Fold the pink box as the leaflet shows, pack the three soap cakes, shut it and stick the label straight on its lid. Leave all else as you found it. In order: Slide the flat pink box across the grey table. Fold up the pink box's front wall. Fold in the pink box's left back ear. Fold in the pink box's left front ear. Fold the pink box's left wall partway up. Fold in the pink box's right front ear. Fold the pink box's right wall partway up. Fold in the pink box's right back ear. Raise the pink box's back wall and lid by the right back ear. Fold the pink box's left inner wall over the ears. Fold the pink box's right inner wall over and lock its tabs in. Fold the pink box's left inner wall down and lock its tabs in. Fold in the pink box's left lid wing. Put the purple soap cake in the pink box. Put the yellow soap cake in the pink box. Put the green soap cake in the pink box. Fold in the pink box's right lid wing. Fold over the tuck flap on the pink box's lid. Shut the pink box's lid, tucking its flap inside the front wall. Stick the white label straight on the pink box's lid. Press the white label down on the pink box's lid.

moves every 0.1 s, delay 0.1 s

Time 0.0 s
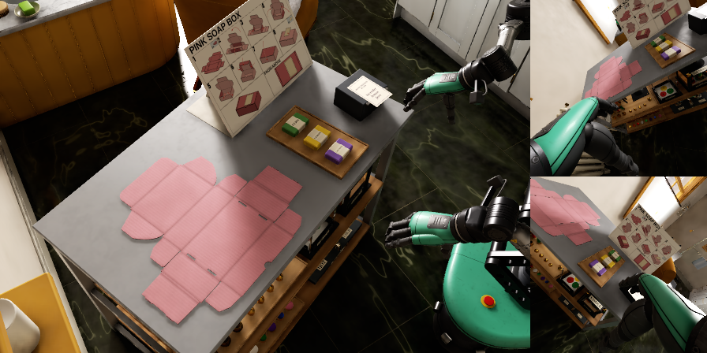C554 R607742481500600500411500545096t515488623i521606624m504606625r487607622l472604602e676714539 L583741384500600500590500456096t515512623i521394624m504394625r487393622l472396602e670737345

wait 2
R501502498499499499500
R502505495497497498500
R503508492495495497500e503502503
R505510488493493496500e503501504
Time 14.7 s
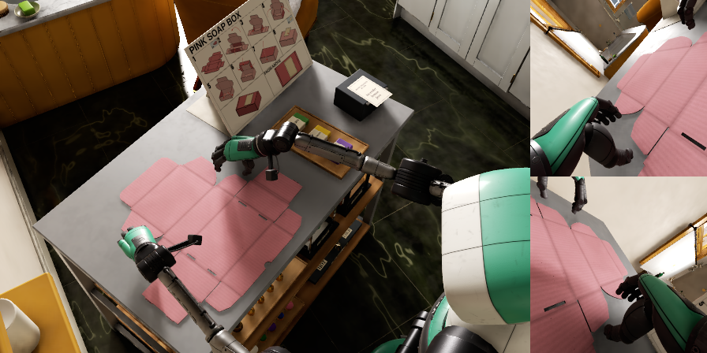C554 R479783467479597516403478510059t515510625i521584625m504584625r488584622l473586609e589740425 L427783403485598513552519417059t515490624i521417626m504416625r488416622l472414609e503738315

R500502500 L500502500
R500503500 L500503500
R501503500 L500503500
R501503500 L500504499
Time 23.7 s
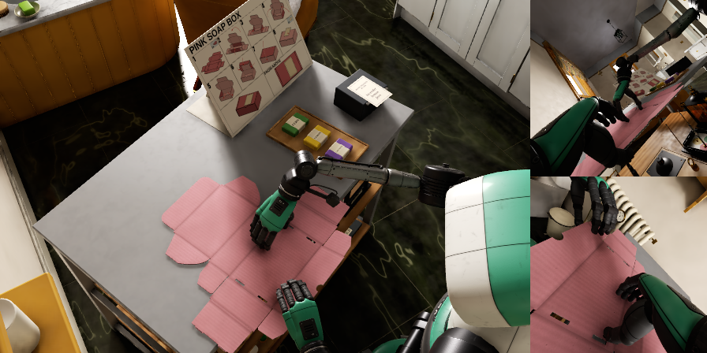C554 R508787417493600506436500423061t515507624i520583625m504582625r488584622l473586609e606749428 L518780373478568570521574436057t516492624i521420625m504420625r488420622l472418609e556761243

Rt500510500i501497500 L480481518484495495500t498492500
Rt500507500m500501500 L478484521481493493500t498490500
Rt500506500i501498500 L476489522480492492500t498489500
Rt500505500 L475495522482491493500t498488500
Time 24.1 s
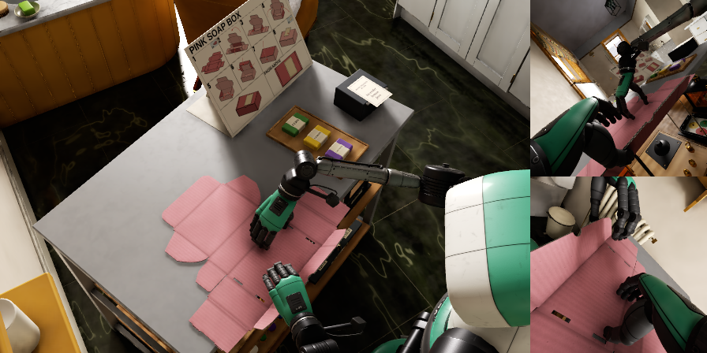C554 R508787417493600506436500423061t515507624i520584625m504582625r488584622l473586609e606749428 L510774379480585549534553422057t516492624i521420625m504420625r488420622l472418609e546769258

Rt500504501i501499501m500501500 L474501522484491493500t498487499
L474507521485492493500t498488499
Rt500503501 L476512519486493493500t498489499
R502520502499499499500t500503500 L481515515489494494500
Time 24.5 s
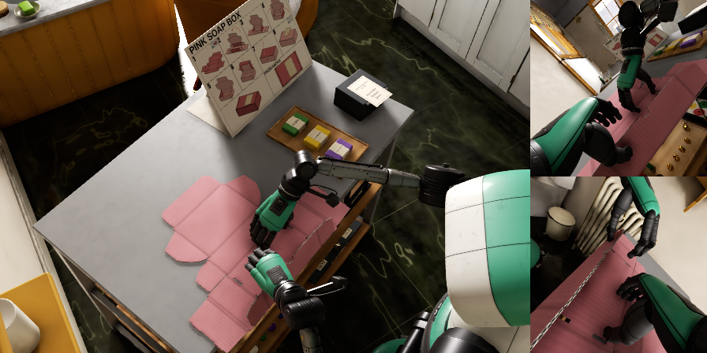C554 R508787417492600506436500423061t515507624i519583625m504583625r488584622l473586609e606749428 L502776385485594529546533418052t515487624i521420625m504420625r488420622l472418609e540772274

Rt500506500i502498500 L486516511492496496500
Rt500508500i501497500m500499500 L490517508494498497500
L493518505
Rt500506500i502497500 L494519504498500499500
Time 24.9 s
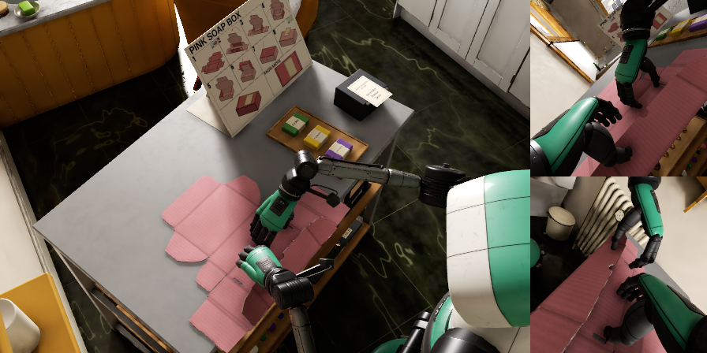C554 R508787417492599506436500423061t515508624i519584625m504582625r488584622l473586609e606749428 L499779388490598518552521417052t515487624i521420625m504420625r488420622l472418609e536772285

Rt501505500i502498500
Rt501504501m500501500 L493518503
Rt501503501i502499501
L494517503
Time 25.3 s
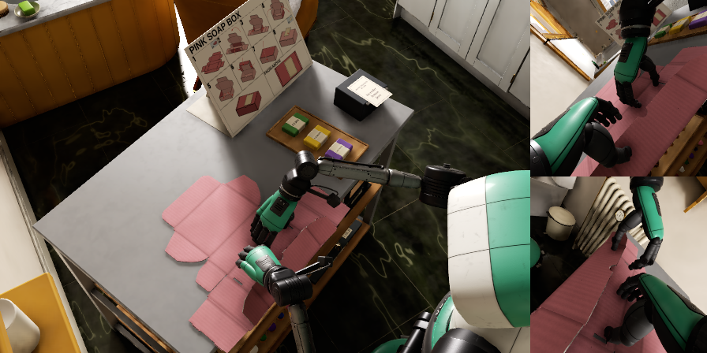C554 R508787417492599506436500423061t514508624i519584625m504583625r488584622l473586609e606749428 L499780388491598516553519417051t515487624i521420625m504420625r488420622l472418609e535772286

Lt499490500
Rt501505500i502497500m500499500r500499500l500499500 L494516503
Rt501510500i501495500m500498500 L496511501502501501500
Rt502515500i501493500m500496500 L499504499503501502500
L503496496504501502500
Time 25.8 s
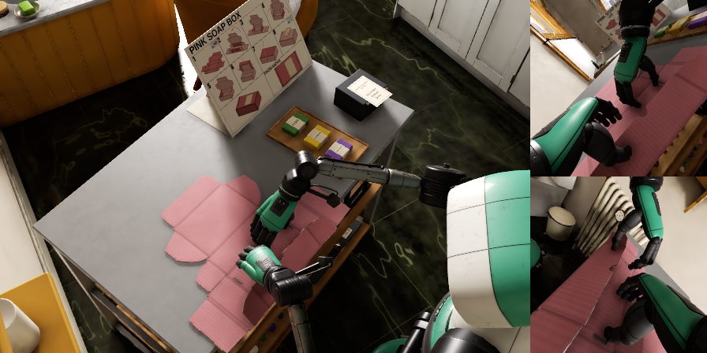C554 R508787417492600506436500423060t514507624i520583625m504581625r488584622l473585609e606749428 L499779387490598516552519417049t515484624i521420625m504420625r488420622l472418609e535772285

Rt501513500m500499500 L507490493504501502500
Rt501511500i501495500 L512489490t500495500
Rt500508500i501496500m500502500 L516492489501502500500t500497500
Rt500507500i501497500 L516498490499503499500t500499500
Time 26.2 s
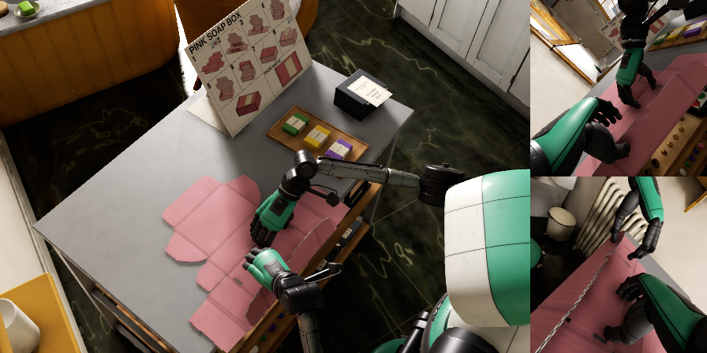C554 R508787417493600506436500423059t515508624i520584625m504580625r488583622l473585609e606749428 L504775384488597520551523417044t514480624i521420625m504420625r488420622l472418609e537773282

Rt500506500 L514502491498504499500t500501500
R502517501t500506500 L512501492497504498500t500503500
R502512501499500499500 L509495494496505498500t501504500
R503503500500502499500i501498501 L500483498496508498500t501505500
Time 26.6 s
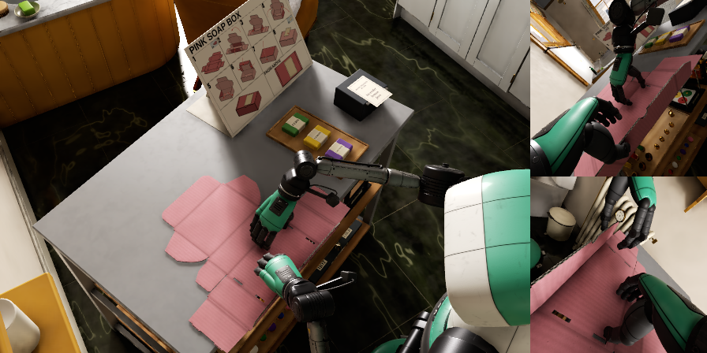C554 R508787417493600506436500423060t515507624i520583625m504581625r488583622l473585609e606749428 L510774379491598518547520414046t514481624i521420625m504420625r488420622l472418609e539772277

R504494498500507500500t500505501m500501500 L490474501498512498500t501504500
R507491496500517500500t500502500 L474477499504518500500t500503500
R510490495499525500500t500498500i500501500 L461486495511523502500e483488482
R512494494499528500500m500501500 L456492492515524502500e488489478
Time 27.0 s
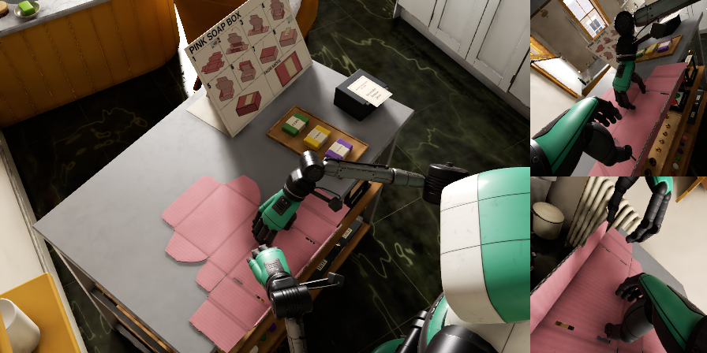C554 R511784416495600507420500439055t515512624i521582626m504582625r488583622l473585609e612751429 L501764379496597524522524406051t515486625i521420625m504420625r488420622l472418609e528768277

R507498497499518500500 L471497495511515501500
R502501499 L490500498
hold
R501501500500500500500
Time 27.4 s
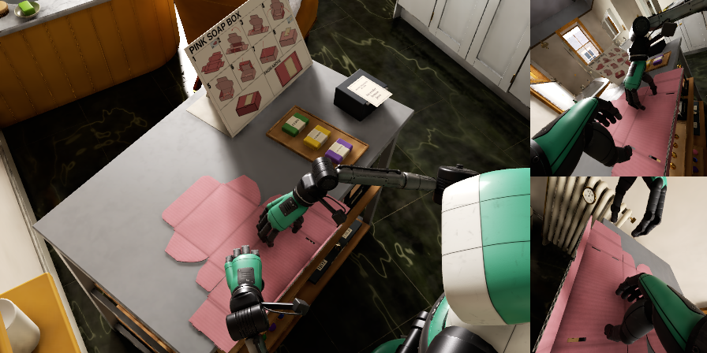C554 R512783415496600507412499453057t515511624i521583625m504583625r488583622l473585609e616752429 L494763378499594534509534406051t515486625i521420625m504420625r488420622l472418609e527766273

hold
hold
R506500497499516500500 L476503497509513500500
R511501494498532500500 L451506494519525499500e486493505
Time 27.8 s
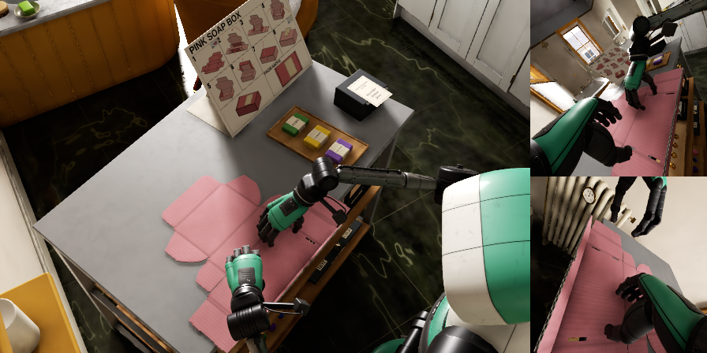C554 R514783415496600507408499461057t515511624i521583625m504583625r488583622l473585609e618753429 L491763378501593538503538407051t515486625i521420625m504420625r488420622l472418609e526765273

R512502493498536500500 L442507492523527498500e482493520
R510504494498532500500 L450510495521523497500
R508506495499525500500 L459511499517519497500
R506508497500515500500 L467512503513514497500
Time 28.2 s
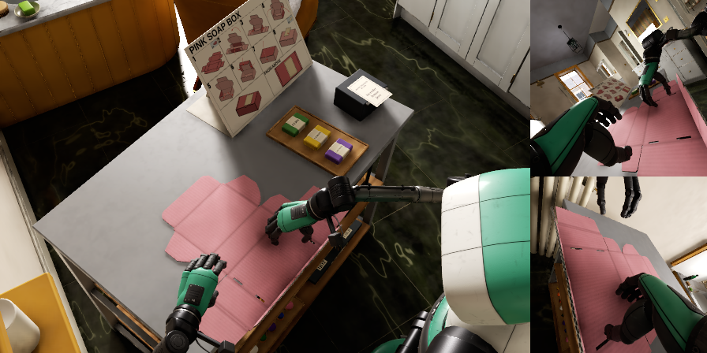C554 R518784412498600505400498503057t515511624i521583625m504583625r488583622l473585609e623757426 L471766376520578559477562425051t515486625i521420625m504420625r488420622l472418609e519763280

R503511498500507500500 L473512506509510498500
R501513499 L477513507506507498500
R500512500 L481513507504505498500
R501515500t501501500 L484511506502503498500
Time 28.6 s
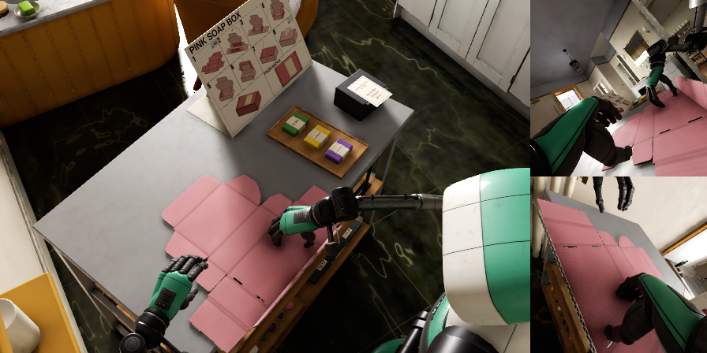C554 R519787412498600506401497514058t514510624i521582625m504583625r488583622l473585609e624760423 L461770379532569566470573439051t515486625i521420625m504420625r488420622l472418609e509754295

R501517500 L489508504501502499500
hold
Rt502503501
L498502501
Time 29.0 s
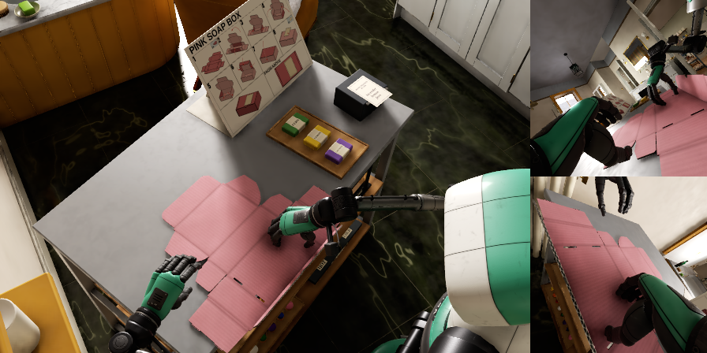C554 R518787412498600506401498514058t514509624i520582625m504583625r488583622l473585609e624760423 L458772380534567566469575441051t515486625i521420625m504420625r488420622l472418609e504746302

Rt503503501
Rt503504501i501502500
hold
hold
Rt504504501 L499502501
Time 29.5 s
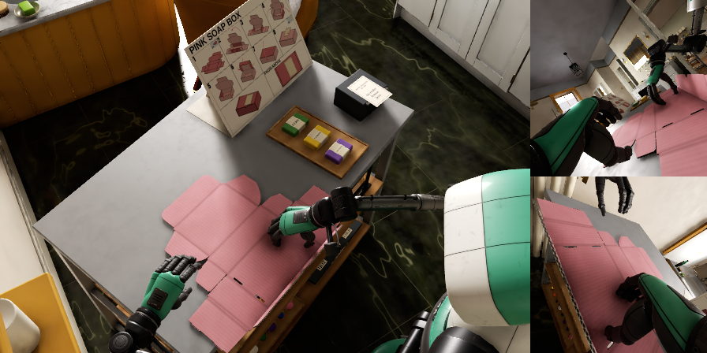C554 R518787412499600506401498513058t514509624i520582625m504583625r488583622l473585609e623760423 L458772380534567566469574441051t515486625i521420625m504420625r488420622l472418609e504746302

Rt504505501i502502501
hold
Rt504505501
Rt504505501
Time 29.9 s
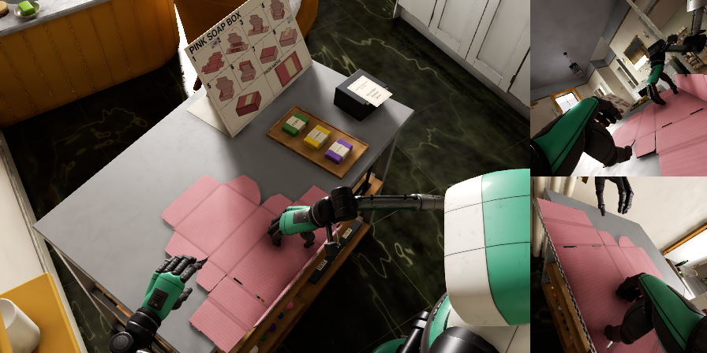C554 R518787412499600506401498514058t514510624i521582625m504583625r488583622l473585609e623760423 L458772380534567566469574441051t515486625i521420625m504420625r488420622l472418609e504746302

L498502501
R502517499502500502500i501503500 L497508503500501500500
R502517499504500505500t504506500 L496514505500502500500
R503516499507499509500 L496516508500502500500
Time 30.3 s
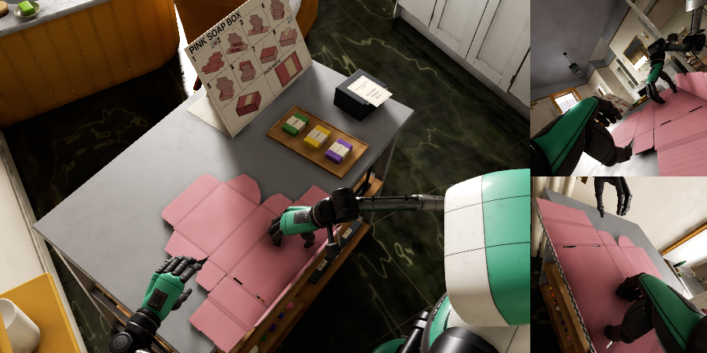C554 R519787412495600509401494514058t514510625i521582625m504583625r488583622l473585609e625760423 L458775381535567566468574441051t515486625i521420625m504420625r488420622l472418609e502743305

R503516499508499511500 L497513507e486458526
R501517500506500508500 L499507504499501500500e490467518
R500517501
hold
